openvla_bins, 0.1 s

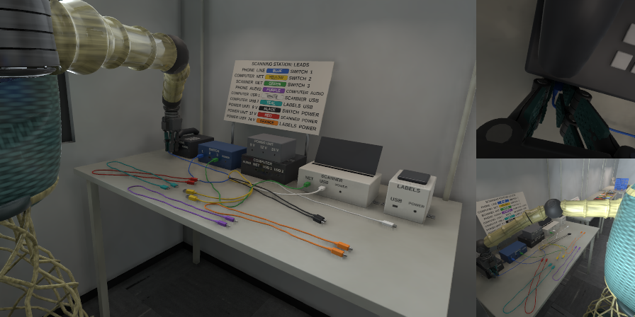R -319 -53 1468, -5 96 27, 79 20 -58, 13. Base. Camera 1188, 4 -96 -27

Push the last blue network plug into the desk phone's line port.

127 128 127 128 128 128 0 128 128 128
